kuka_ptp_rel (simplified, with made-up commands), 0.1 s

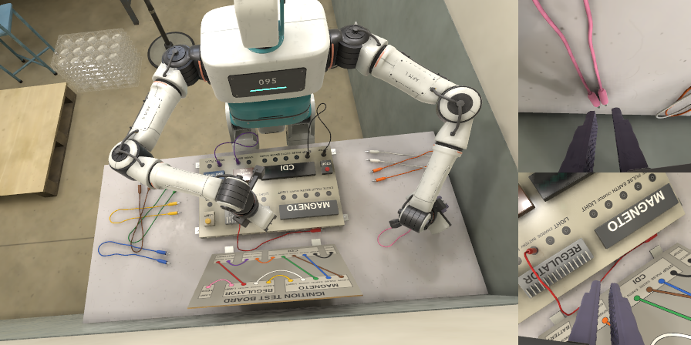R joints 90 26 -79 93 -87 91 108, 476 -49 182, 3 18 -98, 64 76 15, 13. L joints 95 46 -128 78 -106 95 -33, 437 532 47, -29 67 -68, -92 -39 0, 21. Torso joints 333. Base. Camera 653 -1 1017, -37 -6 -93, 6 99 -9

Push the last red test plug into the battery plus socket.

R: PTP_REL {A1 0.09, A2 -2.55, A3 -1.04, A4 -2.80, A5 -0.58, A6 0.60, A7 7.63}
L: PTP_REL {A1 -0.03, A2 -0.03, A3 0.00, A4 -0.07, A5 0.01, A6 -0.02, A7 -0.03}
